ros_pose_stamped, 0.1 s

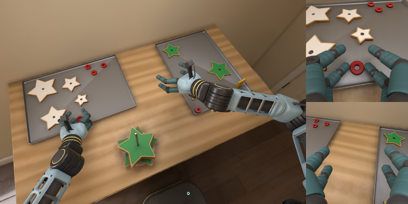R 598 -98 132, 84 22 -50, 25 -97 0, 90, tips 19 -53 131, 19 53 131, -19 54 131, -19 -54 131. L 605 292 32, 86 -11 -50, -12 -99 0, 36, tips 19 26 131, 19 -26 131, -19 -21 132, -19 22 132. Base. Camera 270 129 668, 41 -19 -89, -37 -93 4
right_pose: {position: {x: 0.5976, y: -0.0975, z: 0.1323}, orientation: {x: -0.858, y: -0.110, z: -0.498, w: 0.065}}
right_gripper: {position: 0.0904}
right_thumb: {thumb_x: 0.0186, thumb_y: -0.0531, thumb_z: 0.1312}
right_index: {index_x: 0.0186, index_y: 0.0535, index_z: 0.1314}
right_middle: {middle_x: -0.0186, middle_y: 0.0544, middle_z: 0.1313}
right_ring: {ring_x: -0.0186, ring_y: -0.0543, ring_z: 0.1312}
left_pose: {position: {x: 0.6050, y: 0.2917, z: 0.0323}, orientation: {x: 0.864, y: -0.053, z: 0.500, w: 0.030}}
left_gripper: {position: 0.0357}
left_thumb: {thumb_x: 0.0186, thumb_y: 0.0257, thumb_z: 0.1309}
left_index: {index_x: 0.0186, index_y: -0.0262, index_z: 0.1310}
left_middle: {middle_x: -0.0186, middle_y: -0.0212, middle_z: 0.1325}
left_ring: {ring_x: -0.0186, ring_y: 0.0216, ring_z: 0.1324}
base: {forward: 0.0000, left: 0.0000, turn_left: 0.000}

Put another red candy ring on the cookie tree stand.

right_pose: {position: {x: 0.5977, y: -0.0974, z: 0.1322}, orientation: {x: -0.858, y: -0.110, z: -0.497, w: 0.065}}
right_gripper: {position: 0.0907}
right_thumb: {thumb_x: 0.0186, thumb_y: -0.0533, thumb_z: 0.1312}
right_index: {index_x: 0.0186, index_y: 0.0538, index_z: 0.1313}
right_middle: {middle_x: -0.0186, middle_y: 0.0545, middle_z: 0.1315}
right_ring: {ring_x: -0.0186, ring_y: -0.0551, ring_z: 0.1313}
left_pose: {position: {x: 0.6051, y: 0.2918, z: 0.0320}, orientation: {x: 0.864, y: -0.053, z: 0.499, w: 0.031}}
left_gripper: {position: 0.0356}
left_thumb: {thumb_x: 0.0186, thumb_y: 0.0255, thumb_z: 0.1311}
left_index: {index_x: 0.0186, index_y: -0.0265, index_z: 0.1311}
left_middle: {middle_x: -0.0186, middle_y: -0.0155, middle_z: 0.1327}
left_ring: {ring_x: -0.0186, ring_y: 0.0166, ring_z: 0.1324}
base: {forward: -0.0001, left: -0.0001, turn_left: 0.000}
